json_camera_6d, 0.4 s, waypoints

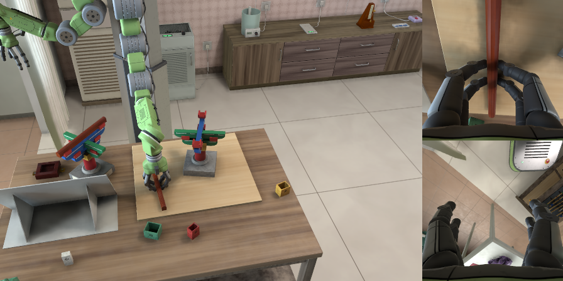R -965 -390 1906, 0 77 64, 80 39 -46, 126, tips 18 -74 147, 18 74 147, -18 74 147, -18 -74 147. L -215 178 1554, 0 77 64, 96 -18 22, 13, tips 18 14 146, 18 -15 146, -18 -15 146, -18 14 146. Base. Camera 1937, 0 -77 -64
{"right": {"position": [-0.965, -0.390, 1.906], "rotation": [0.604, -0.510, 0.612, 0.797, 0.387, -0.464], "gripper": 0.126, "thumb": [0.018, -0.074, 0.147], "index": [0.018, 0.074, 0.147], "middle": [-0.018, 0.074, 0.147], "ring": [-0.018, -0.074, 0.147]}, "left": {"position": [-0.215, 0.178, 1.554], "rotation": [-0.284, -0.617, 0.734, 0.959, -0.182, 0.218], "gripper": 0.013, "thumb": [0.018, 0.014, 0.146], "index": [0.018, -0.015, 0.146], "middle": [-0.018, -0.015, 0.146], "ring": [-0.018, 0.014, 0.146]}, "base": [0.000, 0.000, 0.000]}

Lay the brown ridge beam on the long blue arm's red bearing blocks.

{"right": {"position": [-0.965, -0.390, 1.906], "rotation": [0.604, -0.510, 0.612, 0.797, 0.387, -0.464], "gripper": 0.126, "thumb": [0.018, -0.074, 0.147], "index": [0.018, 0.074, 0.147], "middle": [-0.018, 0.074, 0.147], "ring": [-0.018, -0.074, 0.147]}, "left": {"position": [-0.211, 0.160, 1.541], "rotation": [-0.271, -0.617, 0.739, 0.962, -0.174, 0.208], "gripper": 0.000, "thumb": [0.018, -0.002, 0.139], "index": [0.018, 0.008, 0.135], "middle": [-0.018, 0.007, 0.136], "ring": [-0.018, -0.007, 0.136]}, "base": [0.000, 0.000, 0.000]}
